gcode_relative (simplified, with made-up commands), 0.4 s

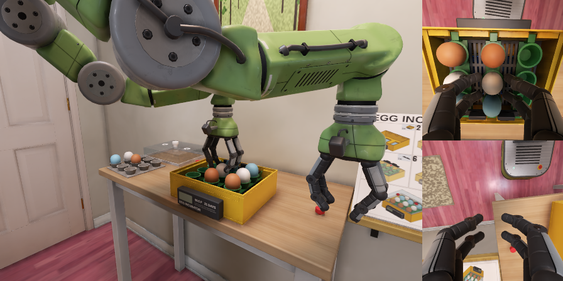R 396 -338 125, 0 0 -100, 0 100 0, 31, tips 18 -24 147, 18 23 147, -18 24 147, -18 -24 147. L 459 -1 106, 0 0 -100, -10 100 0, 38, tips 18 27 146, 18 -27 146, -18 -27 146, -18 27 146. Base. Camera -21 -409 320, 71 67 -21, 69 -73 0

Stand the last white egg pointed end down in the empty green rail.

T1 G91 G1 X0.0 Y0.0 Z0.0 A0.0 B0.0 C0.0 S31.3
T2 G91 G1 X-5.0 Y51.8 Z45.3 A0.0 B0.0 C0.0 S39.5
T2 M100 (index) 0.0 -1.2 0.0
